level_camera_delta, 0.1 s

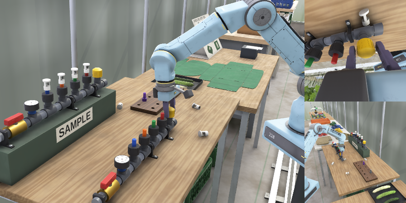R 76 482 1090, 11 99 -6, 44 1 90, 45. Base. Camera 571, 2 37 93, 100 -5 0

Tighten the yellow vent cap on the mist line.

R508500498503457510500 B500500500
